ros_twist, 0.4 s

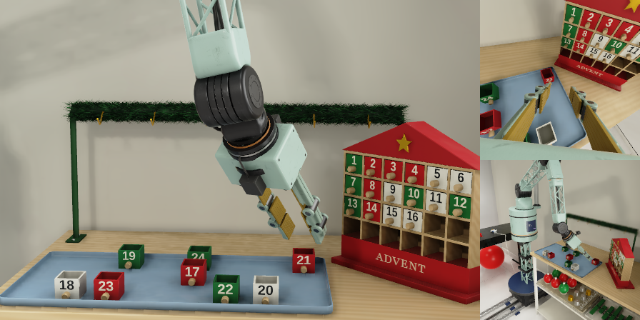R 856 -25 122, 36 57 -74, 86 -52 2, 54. Base. Camera 796 -1362 448, -4 99 -15, 100 4 1

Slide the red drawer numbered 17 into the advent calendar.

twist: {linear: {x: -0.225, y: -0.041, z: -0.015}, angular: {x: -0.02, y: 0.02, z: 0.68}}
gripper: {position: 0.054}
cmd_vel: {linear: {x: 0.000, y: 0.000}, angular: {z: 0.000}}
